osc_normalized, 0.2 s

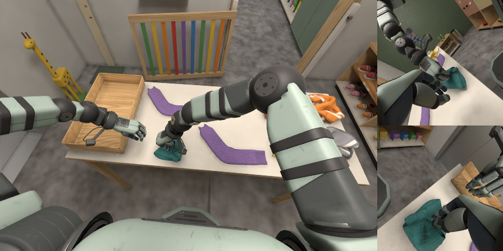R 402 112 48, -1 -21 -98, 0 98 -21, 0, tips 11 34 104, 18 40 105, 4 42 104, -11 38 103. L 409 228 103, 3 -19 -98, -6 98 -20, 6, tips 12 -30 105, 18 -48 105, 3 -48 105, -11 -49 102. Base. Head 5 58. Camera 123 9 689, 52 5 -85, 9 -100 0

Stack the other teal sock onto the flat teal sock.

[0.002, 0.025, -0.031, -0.049, 0.001, 0.001, 1.00, 0.000, 0.000, 0.000, 0.000, 0.000, 0.000, 0.000, 0.000, 0.000, 0.000, 0.000, 0.000, 0.032, 0.128, 0.079, 0.102, 0.009, 0.096, 0.85, 0.000, 0.000, 0.000, 0.000, 0.000, 0.000, 0.000, 0.000, 0.000, 0.000, 0.000, 0.000, 0.000, 0.000, 0.000, 0.000, 0.000]
